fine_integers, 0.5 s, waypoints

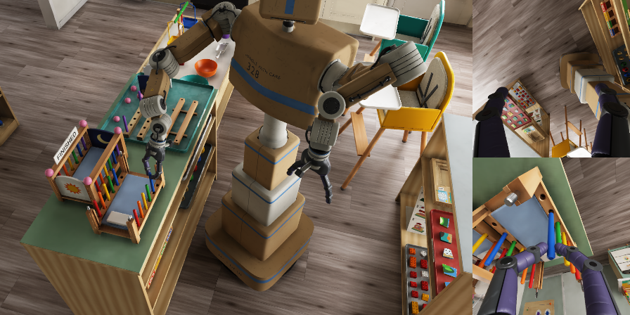R 525 -190 178, 34 0 -94, 0 100 0, 7, tips 0 -12 146, 0 11 146. L 324 375 454, 0 0 -100, 0 -100 0, 126, tips 0 75 146, 0 -74 147. Base. Camera 1037 700 1439, -49 -43 -76, -69 72 4
52499,-19008,17830,49,27895,-21,701,0,-1232,14555,0,1129,14625,32439,37464,45435,31406,8,-33,12610,0,7453,14603,0,-7406,14655,0,0,0

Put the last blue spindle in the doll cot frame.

52542,-19217,14924,11,27871,145,0,0,-485,14269,0,42,14114,32443,37487,45430,31416,9,-47,12610,0,7452,14603,0,-7406,14655,-13,-10,-2
